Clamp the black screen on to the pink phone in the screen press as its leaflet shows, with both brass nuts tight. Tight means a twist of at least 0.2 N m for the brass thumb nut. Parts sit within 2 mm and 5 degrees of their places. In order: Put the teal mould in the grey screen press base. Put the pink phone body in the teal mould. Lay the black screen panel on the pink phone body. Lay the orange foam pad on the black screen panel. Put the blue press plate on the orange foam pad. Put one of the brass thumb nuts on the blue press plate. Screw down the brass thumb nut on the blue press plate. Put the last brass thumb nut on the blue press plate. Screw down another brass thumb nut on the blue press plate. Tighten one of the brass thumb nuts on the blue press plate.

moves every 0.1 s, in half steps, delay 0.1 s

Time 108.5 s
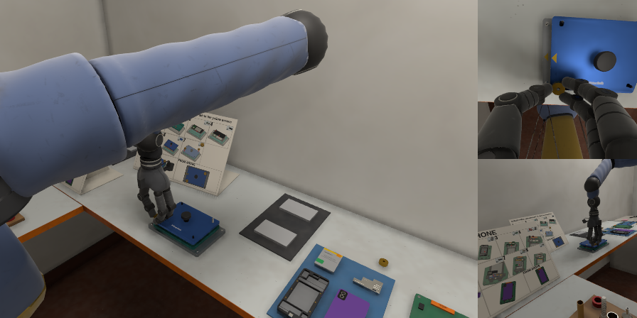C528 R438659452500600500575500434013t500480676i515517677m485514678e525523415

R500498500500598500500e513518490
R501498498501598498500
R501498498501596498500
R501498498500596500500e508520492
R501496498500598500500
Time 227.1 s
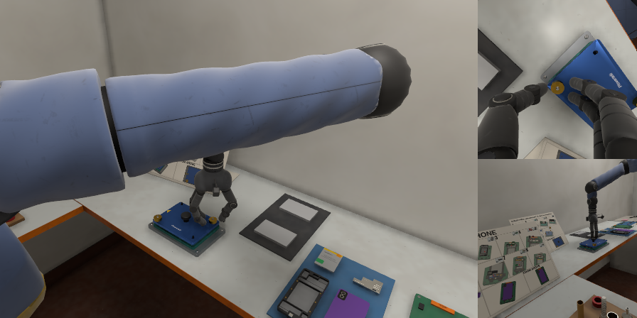C528 R482660452500600500401500489038t500471677i515531679m485532679e550531380

R498464499t500486500i500512500m500512500
R498444499t500478500i500520499m500520499
R496426498e505460483
R496418498e500436485
R497418501500500500500e491422490
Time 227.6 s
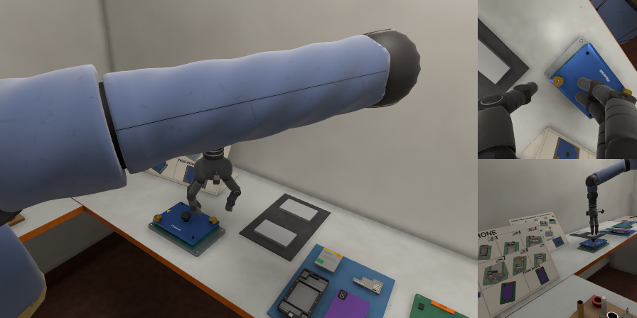C528 R483647452500600500401500489076t500450677i515548678m485549678e551526378

R497426501e495438487
R498444499e499464487
R498464499
R498482499
hold
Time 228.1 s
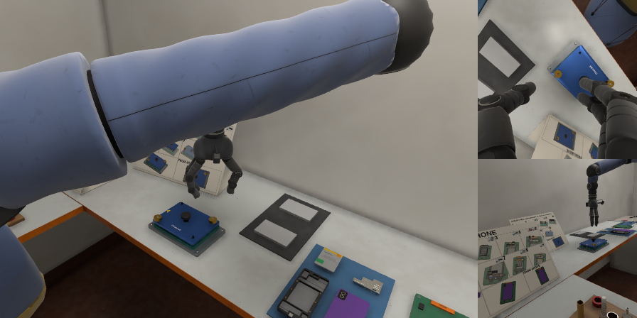C528 R483633452500600501401500488080t500448677i515550678m485551678e549512375

hold
hold
hold
hold
hold
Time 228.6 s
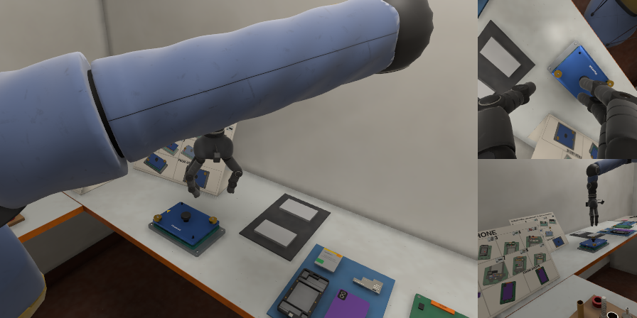C528 R483633452500600500401500488080t500448677i515550678m485551678e549511375

hold
hold
hold
hold
hold
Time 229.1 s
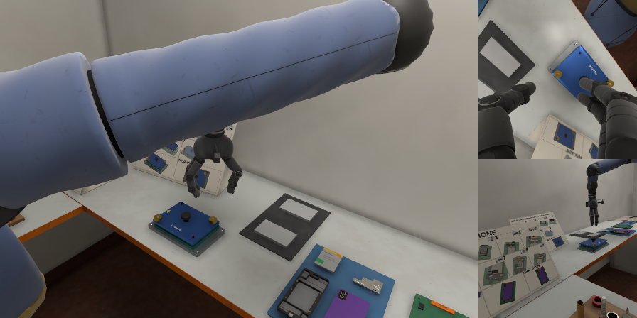C528 R483633452500600500401500488080t500448677i515550678m485551678e549511375

done
